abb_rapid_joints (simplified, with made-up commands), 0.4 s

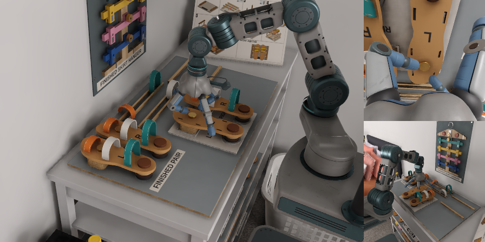R joints 63 -87 22 98 0 59 -30, 498 21 66, 0 0 -100, 58 81 0, 36, tips 0 -27 128, 124 0 138, 0 27 128, -124 0 138. Torso joints 503. Base. Camera 37 1078 876, 34 -73 -59, -88 -47 6
MoveAbsJ [62.5,-87.5,22.5,98.2,0.0,59.2,-29.6], v10, fine, tool0;
g_MoveTo 35.7;
Set_thumb [0.0,-27.2,127.6];
Set_index [123.8,0.0,138.2];
Set_middle [0.0,27.5,127.5];
Set_ring [-123.7,0.0,138.5];
Set_torso [502.9];
Set_base [0.0,0.0,0.0];

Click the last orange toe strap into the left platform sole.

MoveAbsJ [60.9,-85.8,18.8,95.8,0.0,65.4,-29.6], v100, fine, tool0;
g_MoveTo 36.1;
Set_index [123.9,0.0,138.0];
Set_middle [0.0,28.3,127.4];
Set_ring [-124.3,0.0,138.4];
